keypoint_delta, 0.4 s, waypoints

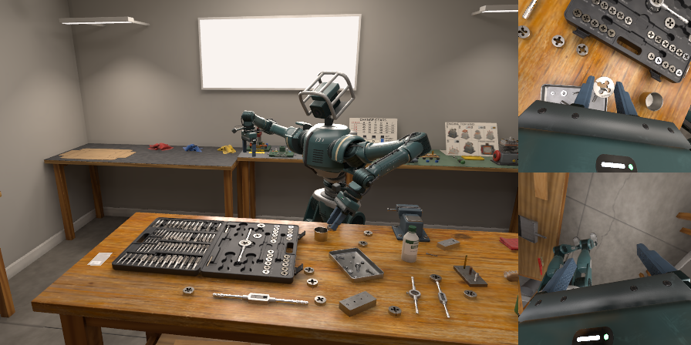R -60 516 2089, 0 100 -1, -46 1 89, 110. L 275 603 1297, -52 85 -7, -13 0 99, 37. Base. Camera 756, 0 29 96, 100 1 0

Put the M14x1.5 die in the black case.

R500500500 L360500545519500536483500553 B500500500
